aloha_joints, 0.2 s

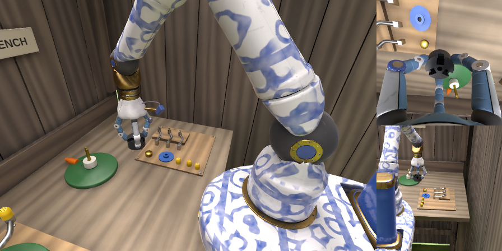R joints 3 31 -18 106 12 45 -91, 487 -133 119, -1 -1 -100, 43 90 -1, 52, tips 0 -33 146, 30 17 146, -31 17 146. Torso joints 593. Base. Camera 189 354 506, 21 -83 -52, -97 -26 3
[0.052, 0.535, -0.307, 1.859, 0.203, 0.786, -1.586, 0.37, 0.000, -0.033, 0.146, 0.030, 0.017, 0.146, -0.031, 0.017, 0.146, 0.593, 0.000, 0.000, 0.000]

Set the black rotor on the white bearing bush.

[-0.014, 0.592, -0.330, 1.718, 0.231, 0.869, -1.378, 0.26, 0.000, -0.022, 0.143, 0.017, 0.010, 0.142, -0.017, 0.009, 0.142, 0.593, 0.000, 0.000, 0.000]
